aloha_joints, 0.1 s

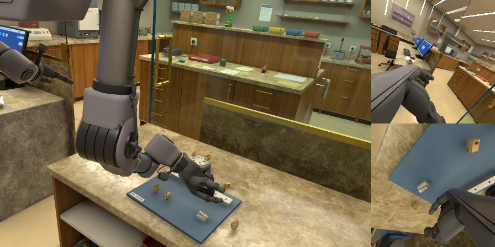R joints -15 -3 71 -65 -66 -35, 251 -415 85, -16 -98 -6, 41 -1 -91, 17, tips 15 24 125, 22 69 126, 5 43 74, -11 40 66, -27 38 59. L joints -28 10 132 156 41 -75, 422 217 310, 80 -37 -47, -43 -90 -3, 96, tips 15 12 123, 26 -105 124, 5 -106 125, -16 -106 122, -40 -102 103. Torso joints 727. Base. Camera -429 -424 580, 90 18 -39, 23 -97 9
[-0.487, 0.172, 2.305, 2.728, 0.718, -1.312, 1.00, 0.015, 0.012, 0.123, 0.026, -0.105, 0.124, 0.005, -0.106, 0.125, -0.016, -0.106, 0.122, -0.040, -0.102, 0.103, -0.255, -0.060, 1.236, -1.136, -1.148, -0.605, 0.17, 0.015, 0.024, 0.125, 0.022, 0.069, 0.126, 0.005, 0.043, 0.074, -0.011, 0.040, 0.066, -0.027, 0.038, 0.059, 0.727, 0.000, 0.000, 0.000]

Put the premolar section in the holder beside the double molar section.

[-0.487, 0.173, 2.305, 2.728, 0.718, -1.312, 1.00, 0.015, 0.012, 0.123, 0.026, -0.105, 0.124, 0.005, -0.106, 0.125, -0.016, -0.106, 0.122, -0.040, -0.102, 0.103, -0.249, -0.056, 1.230, -1.172, -1.087, -0.449, 0.17, 0.015, 0.024, 0.125, 0.022, 0.069, 0.126, 0.005, 0.043, 0.074, -0.011, 0.040, 0.066, -0.027, 0.038, 0.059, 0.727, 0.000, 0.000, 0.000]
